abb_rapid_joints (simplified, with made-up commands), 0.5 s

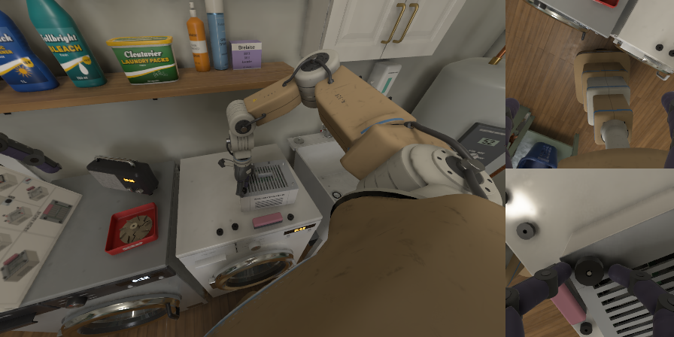R joints 104 40 -127 99 -61 6 -152, 393 -330 126, 0 0 -100, 49 -87 0, 33, tips 0 -25 145, 0 25 146. L joints 155 -10 -145 72 -37 80 -91, 398 95 486, 0 0 -100, 0 -100 0, 126, tips 0 75 146, 0 -74 147. Torso joints 622. Base. Head -45 44. Camera 75 -60 646, 51 -51 -70, -71 -71 0
T_ROB_R: MoveAbsJ [103.9,40.0,-126.6,99.4,-61.0,5.5,-152.0], v10, fine, tool0;
T_ROB_R: g_MoveTo 33.2;
T_ROB_R: Set_thumb [0.0,-24.9,145.5];
T_ROB_R: Set_index [0.0,24.9,146.5];
T_ROB_L: MoveAbsJ [155.5,-10.4,-145.5,71.8,-37.0,80.1,-91.1], v10, fine, tool0;
T_ROB_L: g_MoveTo 126.1;
T_ROB_L: Set_thumb [0.0,74.6,146.0];
T_ROB_L: Set_index [0.0,-74.1,146.5];
Set_torso [622.5];
Set_base [0.0,0.0,0.0];
Set_head [-44.9,44.0];

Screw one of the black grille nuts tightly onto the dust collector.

T_ROB_R: MoveAbsJ [104.1,40.0,-126.5,99.5,-61.2,5.9,-151.8], v10, fine, tool0;
T_ROB_R: g_MoveTo 24.4;
T_ROB_R: Set_thumb [0.0,-20.9,145.5];
T_ROB_R: Set_index [0.0,19.9,146.5];
